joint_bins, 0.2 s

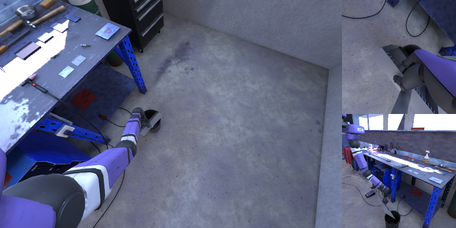R joints -89 13 48 5 -64 -60, 40 345 507, 52 -39 -76, -62 44 -65, 0, tips 16 43 121, 21 57 122, 3 51 123, -12 48 117, -27 52 107. Torso joints 240. Base. Head 83 69. Camera 207 56 1497, 4 36 -93, 99 -12 0

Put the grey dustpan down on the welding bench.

104 138 112 168 131 104 0 128 128 128 128 128 128 128 128 128 128 128 128 128 128 128 128 128 128 128 128 128
